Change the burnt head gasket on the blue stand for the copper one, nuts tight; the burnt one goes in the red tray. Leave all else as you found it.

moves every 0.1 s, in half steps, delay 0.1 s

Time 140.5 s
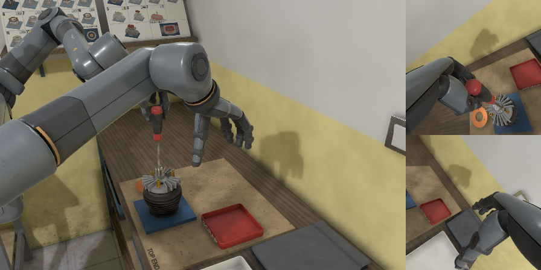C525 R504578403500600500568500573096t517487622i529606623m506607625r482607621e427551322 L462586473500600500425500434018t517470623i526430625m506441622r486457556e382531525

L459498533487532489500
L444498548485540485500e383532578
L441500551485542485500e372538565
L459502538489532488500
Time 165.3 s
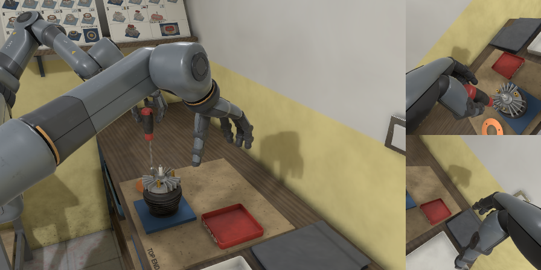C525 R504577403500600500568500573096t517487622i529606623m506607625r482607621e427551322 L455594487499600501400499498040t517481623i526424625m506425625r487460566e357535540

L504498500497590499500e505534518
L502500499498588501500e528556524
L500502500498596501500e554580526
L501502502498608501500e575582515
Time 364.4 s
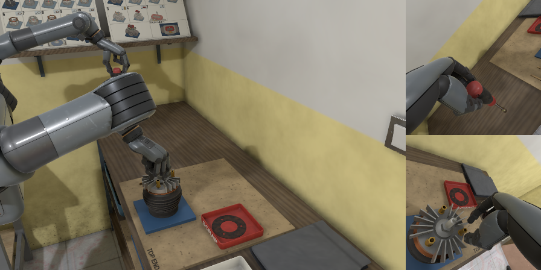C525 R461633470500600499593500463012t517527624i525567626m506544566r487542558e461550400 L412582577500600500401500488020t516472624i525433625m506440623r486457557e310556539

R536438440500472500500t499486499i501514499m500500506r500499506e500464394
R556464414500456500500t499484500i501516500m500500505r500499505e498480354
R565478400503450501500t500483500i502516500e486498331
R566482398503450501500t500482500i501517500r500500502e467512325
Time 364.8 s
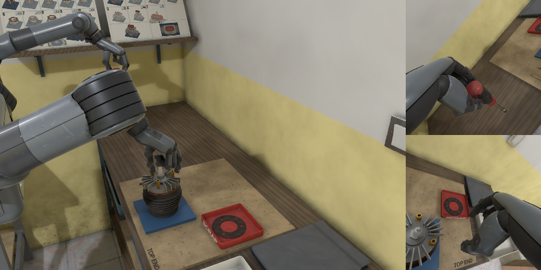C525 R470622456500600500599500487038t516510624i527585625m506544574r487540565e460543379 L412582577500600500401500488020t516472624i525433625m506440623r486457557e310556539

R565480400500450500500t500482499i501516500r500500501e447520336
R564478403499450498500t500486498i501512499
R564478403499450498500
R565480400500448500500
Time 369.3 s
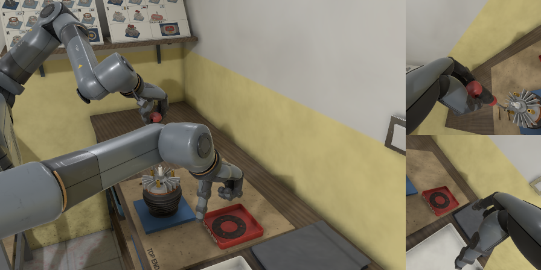C525 R505611403500600500569500573070t517487622i529605624m506543574r487540566e426555320 L460589475488594531434516426020t516472624i525433625m506440623r486457557e392526510

L499504498500494500500
L497508504500490500500e503494485
L499500503500500500500e500500500
hold
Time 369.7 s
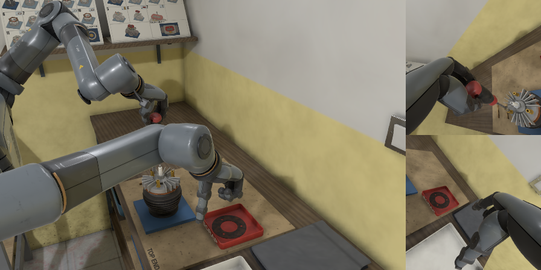C525 R505611402500600500569500573070t517487622i529605624m506543574r487540566e426555320 L460590475487594530437516424020t516472623i525433625m506440623r486457557e392526509

hold
hold
hold
hold
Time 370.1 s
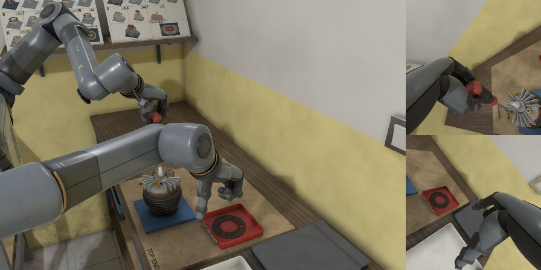C525 R505611402500600500569500573070t517487622i529605624m506543574r487540566e426555320 L460590475488595530435515425020t516472623i525433625m506440623r486457557e392527510

hold
L500502500
L500506500
L498512501500498500500
L500500500500500500500
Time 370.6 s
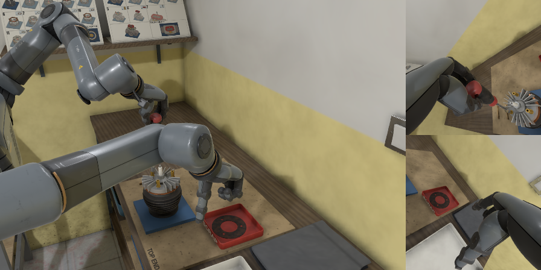C525 R505611402500600500569500573070t517487622i529605624m506543574r487540566e426555320 L461590475488595530435516425020t516472623i525433625m506440623r486457557e392527510

L499498503
L500498504500500500500
hold
hold
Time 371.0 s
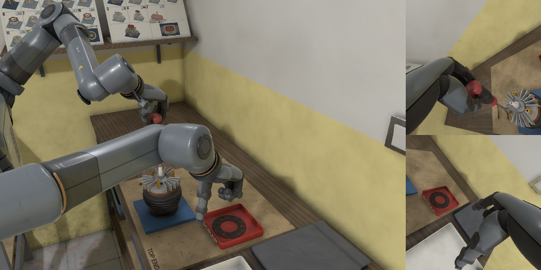C525 R505611402500600500569500573070t517487622i529605624m506543574r487540566e426555320 L461590475488595530436515425020t516472623i525433625m506440623r486457557e392527510

hold
L504504491506498503500e511496478
L509506486510496506500e515492460
L504502495e505488470
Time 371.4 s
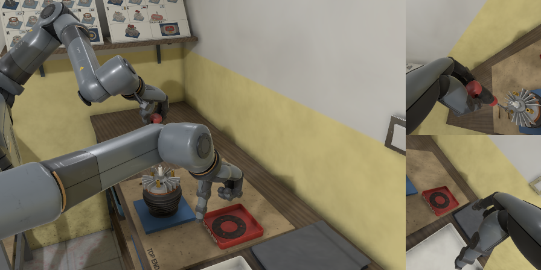C525 R505611403500600500569500573070t517487622i529605624m506543574r487540566e426555320 L461590474486594532436516425020t516472623i525433625m506440623r486457557e393527508

L498498505e493486490
L495498507502500499500e492490497
L493498504
L496500502
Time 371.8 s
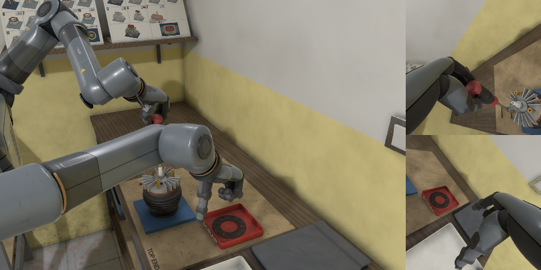C525 R505611402500600500569500573070t517487622i529605624m506543574r487540566e426555320 L461590474485593535437518425020t516472623i525433625m506440623r486457557e393524504

L500502504497500499500
L491498521489500492500
L475496538481498485500
L467496549476484481500
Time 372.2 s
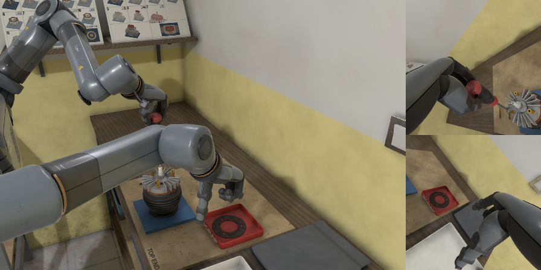C525 R505611402499600500569500573070t517487622i529605624m506543574r487540566e426555320 L460590476488595529437516424020t516472623i525433625m506440623r486457557e391524507

L464500553476478481500
L469506553474510484500
L473510548474546489500
L480510531484540495500
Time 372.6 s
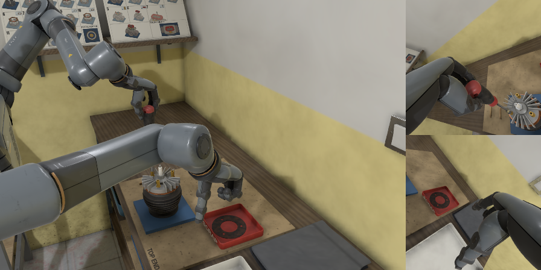C525 R505611402500600500569500573070t517487622i529605624m506543574r487540566e426555320 L454588486501599510438509422019t516472623i525433625m506440623r486457557e377525523

L490512515495516498500
hold
hold
L504508498503500505500
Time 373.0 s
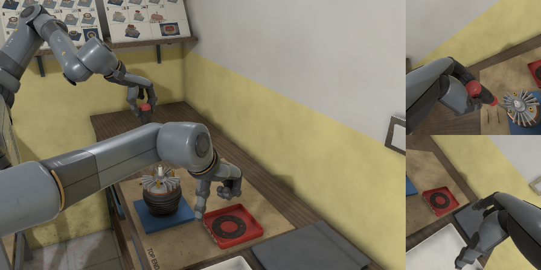C525 R504611403500600500569500573070t517487622i529605624m506543574r487540566e426555320 L452588489505600505429507430019t516472623i525433625m506440623r486457557e366529532

L500504504505502504500
L497504508504516503500
L497506508501530502500
L498506505501536502500
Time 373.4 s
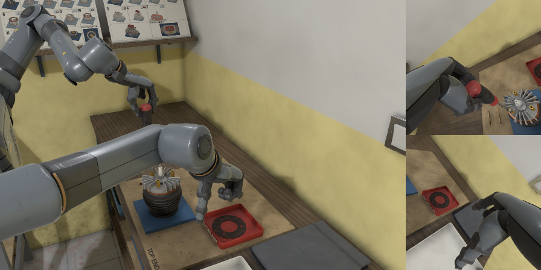C525 R505611402500600500569500573070t517487622i529605624m506543574r487540566e426556320 L452588489503600507423507436020t516472623i525433625m506439623r486457557e366530533

L499504503500538500500
L501506502500538500500
L501506502500538500500
L502506504500538500500
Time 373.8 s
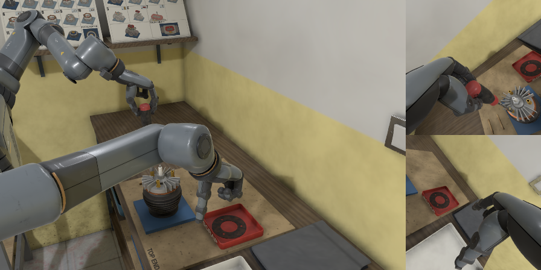C525 R505611402500600500569500573070t517487622i529605624m506543574r487540566e426556320 L452588489506600506409508460020t516472623i525433625m506440623r486457557e359534538

L502506504501538502500
L502506504501538502500
L503506505500538500500
L503506505500538500500
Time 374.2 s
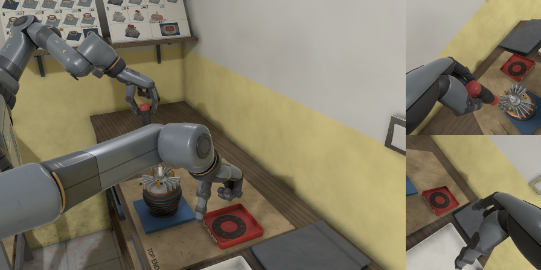C525 R505611402500600500569500573070t517487622i529605624m506543574r487540566e426556320 L452588490507600505401508487020t517472623i525433625m506440623r486457557e353538541

L502504504500538500500e479508507
L501506502498538501500
L501506502498534501500
L501510502501522502500
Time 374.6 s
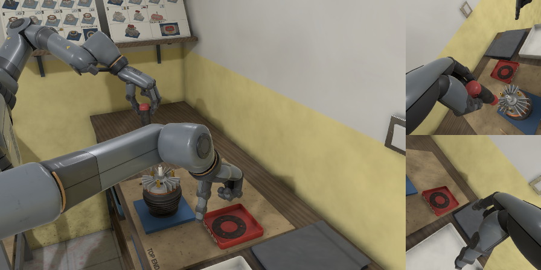C525 R505611402500600500569500573070t517487622i529605624m506543574r487540566e426555320 L453588490508600502401508514020t517472623i525433625m506440623r486457557e349540543

L501514502
L500516500
hold
hold
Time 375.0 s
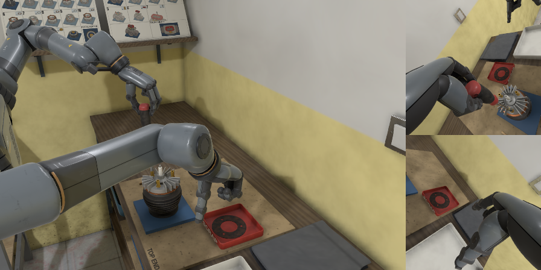C525 R504611402500600500569500573070t517487622i529605624m506543574r487540566e426555320 L453588490509600502402508520019t516472623i525433625m506440623r486457557e348541543

hold
L502502504
L501488502501498502500
L495482496503488496500
L490480489503478494500
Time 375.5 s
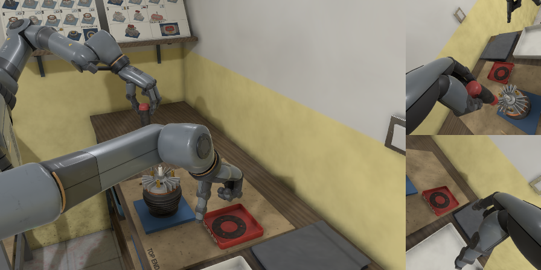C525 R505611402500600500569500573070t517487622i529605624m506543574r487540566e426555320 L453588490508600502402507520020t516472623i525433625m506440623r486457557e348541543

L489486488503478494500
L491494491504482495500
L494498492504486495500
L495500494503486496500
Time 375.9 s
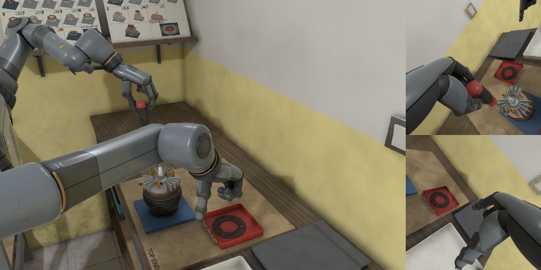C525 R505611402500600500569500573070t517487622i529605624m506543574r487540566e426555320 L451585488511599506401511505020t516472623i525433625m506440623r486457557e348539543

L495502491503486496500
L495502487505488497500e530530514
L493498490503488496500e545574530
L495500494503486496500e562604535
